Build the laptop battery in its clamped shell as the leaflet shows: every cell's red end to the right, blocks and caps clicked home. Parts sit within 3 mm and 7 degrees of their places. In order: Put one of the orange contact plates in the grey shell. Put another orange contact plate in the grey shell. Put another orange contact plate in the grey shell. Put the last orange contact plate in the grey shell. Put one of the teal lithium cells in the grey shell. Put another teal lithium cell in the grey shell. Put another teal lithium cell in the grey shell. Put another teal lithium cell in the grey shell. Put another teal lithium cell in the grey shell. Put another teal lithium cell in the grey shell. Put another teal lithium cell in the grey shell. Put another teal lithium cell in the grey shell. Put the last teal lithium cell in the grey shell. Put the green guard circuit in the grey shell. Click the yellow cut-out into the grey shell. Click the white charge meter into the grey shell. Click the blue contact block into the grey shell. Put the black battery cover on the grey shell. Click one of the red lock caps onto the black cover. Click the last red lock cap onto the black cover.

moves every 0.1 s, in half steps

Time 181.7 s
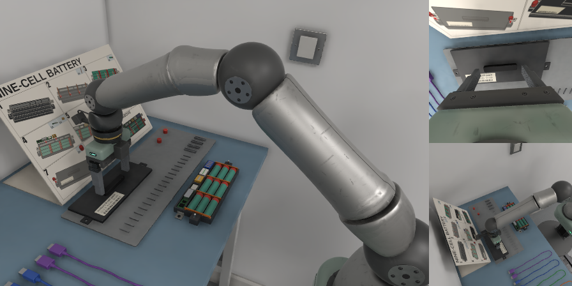C533 R447636410500600500537500593094e518543365

R498520500
R500516500
R500510500
R500504500
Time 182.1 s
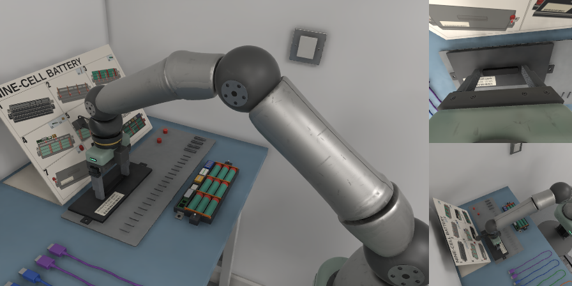C533 R447639410500600500537500593094e517544366

hold
R500500500500500500474
hold
hold
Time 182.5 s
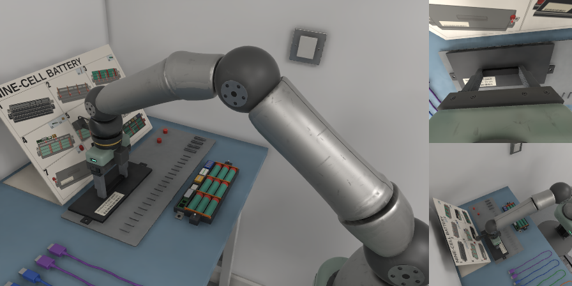C533 R447640410500600500537500593079e517544366

hold
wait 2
R500488500
R502476500
R514476500
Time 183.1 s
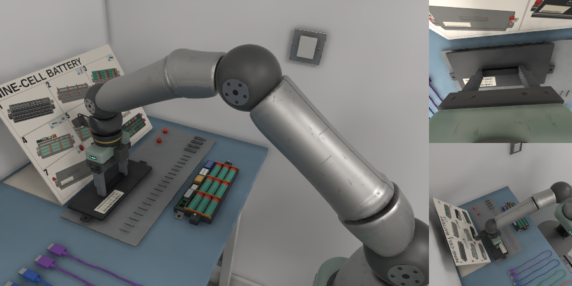C533 R447637410500600500537500593079e518543365

R531484502
R563488503
R594492505
R610492507e561442485
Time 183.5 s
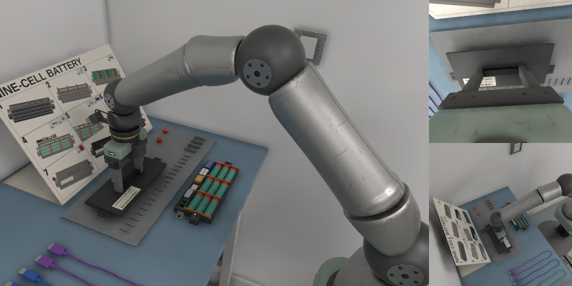C533 R460634411500600500537500593079e526534364

R616494508
R618494506
R620492507
R618492508
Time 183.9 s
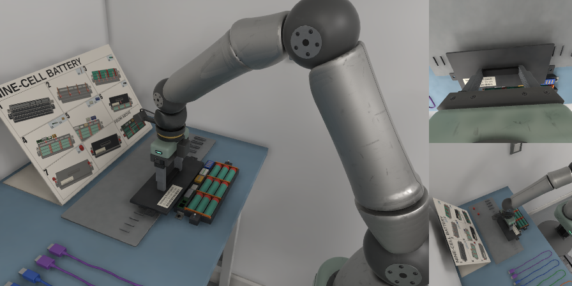C533 R486633412499600500537500593079e541523362

R614494506
R594496505
R567496503
R537502503
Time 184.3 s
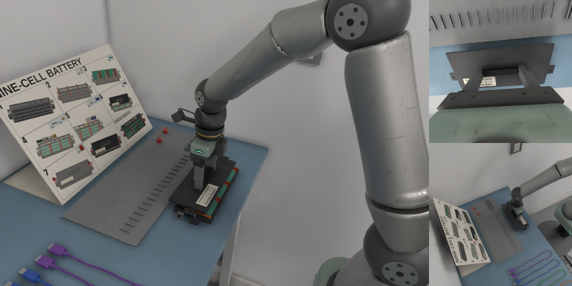C533 R507632414500600500537500593079e553517360

R514506502
hold
hold
hold
R500500500
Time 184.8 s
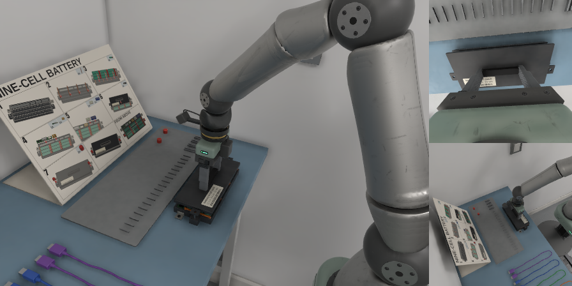C533 R509633414500600500537500593079e553517360

R500502500
R500506500
R500510500
R500510500
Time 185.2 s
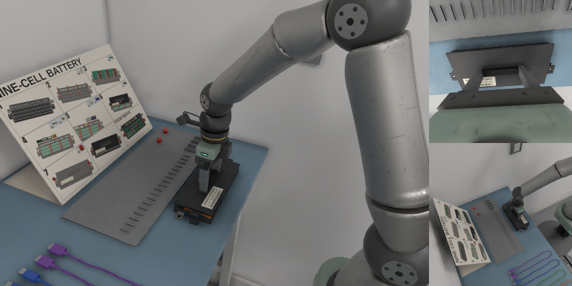C533 R509635414500600500537500593079e553517361

R500510500
R500510500
R500512500
R500510500
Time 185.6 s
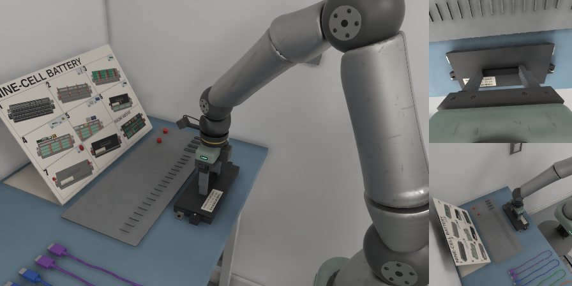C533 R509637414500600500537500593079e551518362

hold
hold
R500500500
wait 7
R500500500500500500510
R500500500500500500504
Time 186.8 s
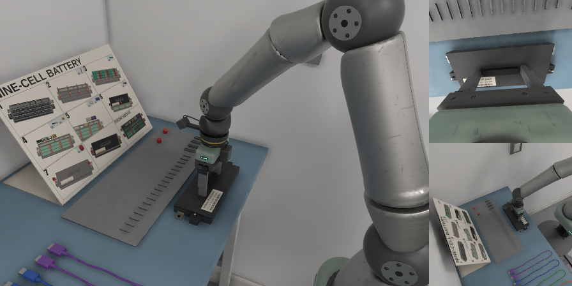C533 R509637414500600500537500593088e551518362

hold
hold
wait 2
R500490500
R498480500
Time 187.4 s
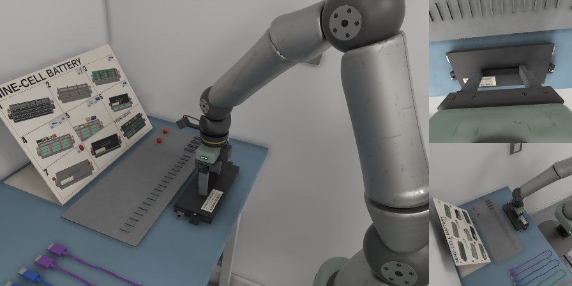C533 R509636414500600500537500593083e552517361

R495482507
R486488518500500500460
R470494543500500500460
R454496563500500500460
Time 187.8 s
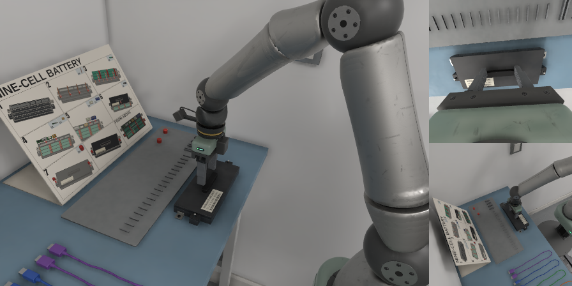C533 R505633419500600500537500593047e550519363

R441498581500500500484
R434498590
R431500595
R433500594
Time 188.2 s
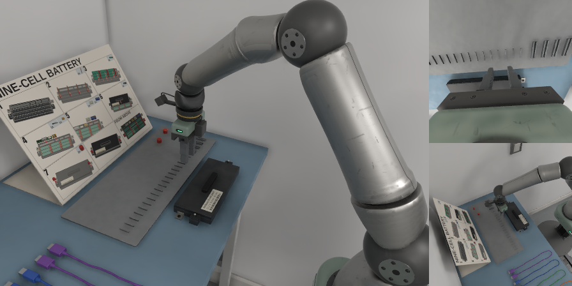C533 R491632438500600500537500593031e539530375

R433500594
R433502594
R434504592
R439506583
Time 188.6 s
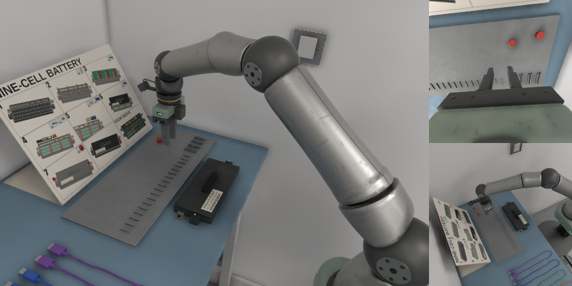C533 R476632458500600499537500593031e529548390

R454506563
R471504540
R485506520
R495512507
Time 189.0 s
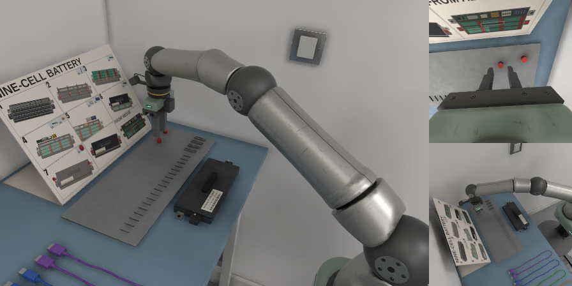C533 R469634468500600500537500593031e525563398

R500510500
R500504500
hold
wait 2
R500508500
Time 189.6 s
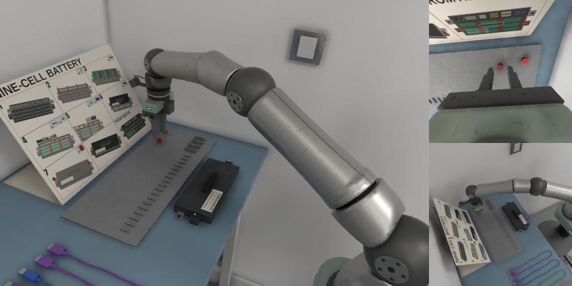C533 R468635468500600500537500593031e525564398

R498516500
R498520500
R498520500
R500516500
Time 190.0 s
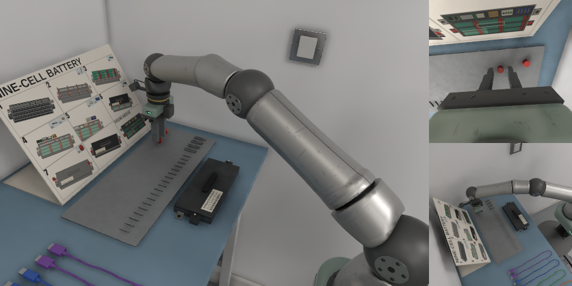C533 R468639468500600500537500593031e524565399

R500510500
hold
hold
R500500500500500500476
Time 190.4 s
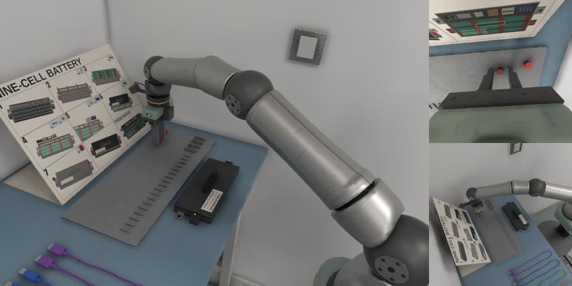C533 R468640468500600500537500593031e524565399

hold
hold
hold
hold
hold
